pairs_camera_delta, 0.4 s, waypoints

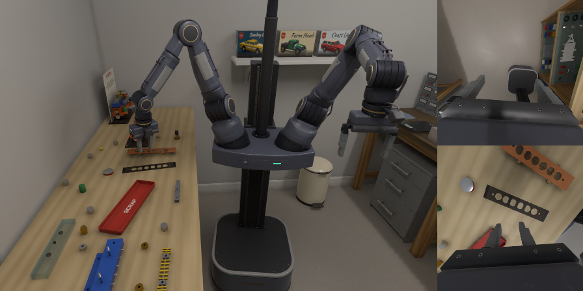R -321 9 1174, -10 83 56, 76 -30 58, 38. L 414 20 771, -1 88 47, -100 -4 6, 110. Base. Camera 697, 1 -88 -47

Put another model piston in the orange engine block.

R: position x=+56 y=+89 z=-114 rotation rx=-2.5 ry=+2.5 rz=-1.0 | L: position x=+0 y=+0 z=+0 rotation rx=+0.0 ry=+0.0 rz=+0.0
